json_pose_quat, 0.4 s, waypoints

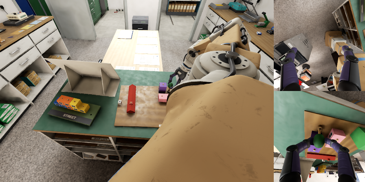R 179 -672 79, 28 25 -93, -68 73 0, 26, tips 0 -23 145, 0 20 146. L 383 425 629, 0 0 -100, 0 -100 0, 126, tips 0 75 146, 0 -74 147. Base. Head -56 49. Camera 58 -68 665, 37 -55 -75, -83 -56 0
{"right": {"position": [0.179, -0.672, 0.079], "rotation": [0.178, -0.358, 0.914, 0.068], "gripper": 0.026, "thumb": [0.000, -0.023, 0.145], "index": [0.000, 0.020, 0.146]}, "left": {"position": [0.383, 0.425, 0.629], "rotation": [0.000, -1.000, 0.000, 0.000], "gripper": 0.126, "thumb": [0.000, 0.075, 0.146], "index": [0.000, -0.074, 0.147]}, "base": [0.000, 0.000, 0.000], "head": [-0.974, 0.848]}

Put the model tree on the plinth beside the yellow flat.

{"right": {"position": [0.196, -0.658, 0.164], "rotation": [0.189, -0.294, 0.934, 0.071], "gripper": 0.011, "thumb": [0.000, -0.007, 0.140], "index": [0.000, -0.003, 0.137]}, "left": {"position": [0.382, 0.425, 0.630], "rotation": [0.000, -1.000, 0.000, 0.001]}, "head": [-0.968, 0.848]}
